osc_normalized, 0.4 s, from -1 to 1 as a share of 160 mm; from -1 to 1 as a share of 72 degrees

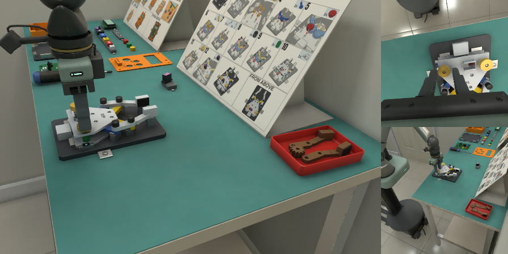R 464 143 63, 0 0 -100, 9 100 0, 31. Camera 410 -401 363, 38 77 -52, 90 -43 3

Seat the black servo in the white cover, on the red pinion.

[0.180, 0.150, 0.070, 0.006, -0.017, 0.357, 0.56]
